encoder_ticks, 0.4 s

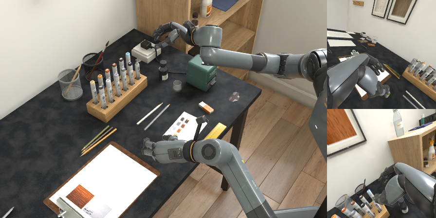R joints -6 49 14 119 2 -72 121, 551 -550 228, 85 -3 -53, -2 -100 3, 40, tips 16 19 123, 26 75 124, 6 75 124, -13 40 67. L joints 40 19 -55 103 1 -56 115, 595 -150 140, 23 -79 -57, -96 -27 -1, 40, tips 17 -18 123, 26 -75 124, 6 -75 124, -13 -40 67. Torso joints 541. Camera 663 602 1075, -8 -69 -72, -99 12 0
1985,2603,2207,3403,2069,1229,3426,40,16,19,123,26,75,124,6,75,124,-13,40,67,2498,2266,1425,3216,2063,1412,3356,40,17,-18,123,26,-75,124,6,-75,124,-13,-40,67,541

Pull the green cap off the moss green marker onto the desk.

done
